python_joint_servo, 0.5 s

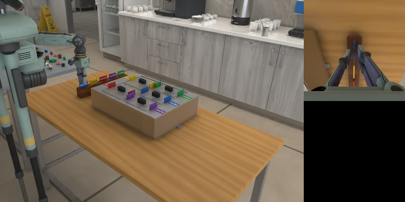R joints -84 104 81 127 -107 -88 -44, 579 115 108, 0 0 -100, 1 100 0, 18. Torso joints 603. Base. Camera -286 -1261 750, 66 61 -44, 68 -73 2
arm.servo_j([-1.464, 1.824, 1.419, 2.217, -1.869, -1.538, -0.759])
arm.gripper.move(0.018)
torso.move(0.603)
base.move(0.000, 0.000, 0.000)

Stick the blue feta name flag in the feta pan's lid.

arm.servo_j([-1.459, 1.805, 1.476, 2.235, -1.818, -1.500, -0.770])
torso.move(0.604)
